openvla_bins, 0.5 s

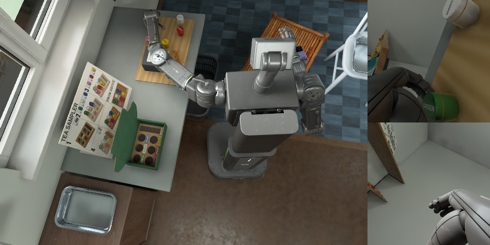R 519 -448 1309, -15 -64 75, -17 -73 -66, 81, tips 13 -10 103, 18 89 104, 3 90 105, -11 90 102, -24 88 86. L -180 -619 1503, -30 15 94, -34 91 -25, 39, tips 13 -13 105, 20 -65 105, 5 -64 105, -8 -34 56, -18 -33 50. Base. Camera 2095, -10 -29 -95

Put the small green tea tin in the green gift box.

128 128 128 128 128 128 255 128 128 128 128 128 128 128 128 128 128 128 128 128 128 128 127 125 119 128 128 128 67 129 119 125 127 132 127 128 131 126 128 128 126 129 127 126 128 128 128
